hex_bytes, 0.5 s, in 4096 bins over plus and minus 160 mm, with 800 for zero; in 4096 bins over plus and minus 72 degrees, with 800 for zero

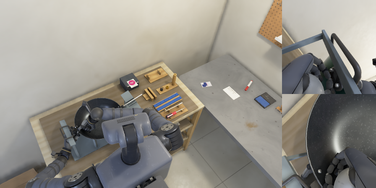R -368 1314 743, -74 52 -42, 19 77 61, 0, tips 17 35 106, 19 53 108, 6 43 74, -10 40 66, -21 39 59. L -371 1314 745, 79 -37 48, 52 0 -86, 0, tips 18 -37 107, 19 -55 108, 7 -44 68, -10 -41 60, -22 -41 55. Base. Camera 1478, 1 78 62, 100 -2 0

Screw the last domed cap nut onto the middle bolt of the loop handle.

7FA7F38008037B6C29FFF7FE81480680E7E97F28018007C98017FF7CA7FA8077C9800800800800800800FFF800800800800800800800800800800800800800800800800800800
